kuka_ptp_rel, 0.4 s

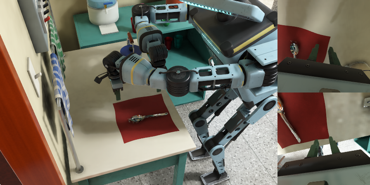R joints 117 22 -95 114 -93 86 -85, 401 -40 206, 0 0 -100, -3 -100 0, 34. L joints 112 -9 -84 43 80 -91 50, 607 -45 205, 0 1 -100, -2 -100 -1, 33. Torso joints 389. Base. Camera 751 924 1145, -18 -70 -69, -96 28 -3

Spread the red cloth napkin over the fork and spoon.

R: PTP_REL {A1 -0.27, A2 -0.01, A3 -0.19, A4 -0.05, A5 -0.34, A6 -0.18, A7 -0.01}
L: PTP_REL {A1 -0.01, A2 -0.34, A3 0.01, A4 -0.63, A5 -0.05, A6 0.06, A7 -0.28}
